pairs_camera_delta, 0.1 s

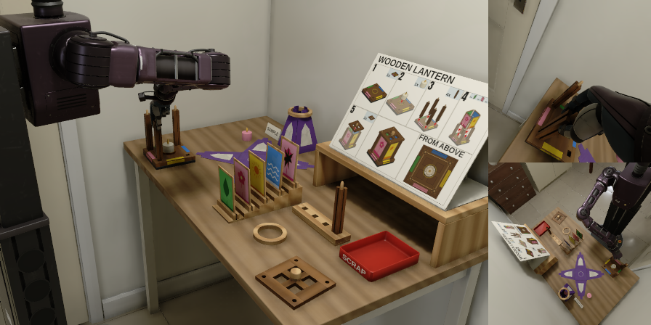R -278 -119 1577, -5 90 43, -39 -42 82, 15, tips 12 25 105, 21 52 106, 6 53 105, -8 34 51, -17 32 46. Base. Camera 1512, 1 -91 -42

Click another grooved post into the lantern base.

position x=+0 y=+5 z=+2 grip=-14 thumb thumb_x=+2 thumb_y=+19 thumb_z=-6 index index_x=-2 index_y=-10 index_z=-3 middle middle_x=-1 middle_y=-7 middle_z=-4 ring ring_x=+0 ring_y=+0 ring_z=+0 little little_x=+0 little_y=+1 little_z=+1 | base forward=+0 left=+0 turn_left=+0.0
